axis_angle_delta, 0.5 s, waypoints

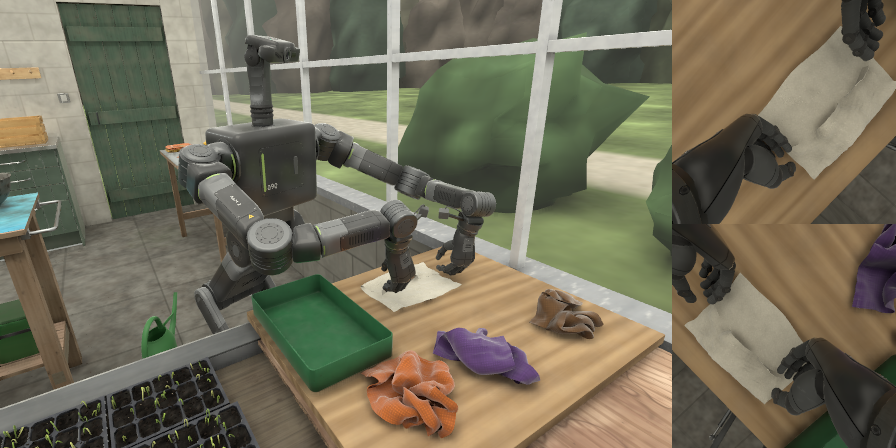R 398 93 849, -74 22 -64, 66 9 -74, 22, tips 15 28 124, 21 66 125, 4 66 125, -12 66 122, -28 68 109. L 442 292 823, -74 21 -64, -53 41 75, 14, tips 15 -32 124, 21 -61 125, 4 -61 126, -13 -62 121, -28 -64 109. Base. Camera 983 -700 1379, -66 66 -36, 72 69 -4

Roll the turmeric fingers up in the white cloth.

right position: 0.0 0.0 0.1; gripper: 2.2; thumb: 0.0 0.0 0.0; index: -0.1 0.0 0.0; middle: 0.0 0.1 0.0; ring: 0.0 0.0 -0.1; little: 0.0 -0.1 0.0
left position: 1.8 -0.6 2.6; rotation: -0.52 -0.71 0.47 0.1; thumb: 0.0 0.0 0.0; index: 0.0 0.0 0.0; middle: 0.0 0.0 0.0; ring: 0.0 -0.1 0.0; little: 0.0 0.0 0.0
base: 0.0 0.0 0.0
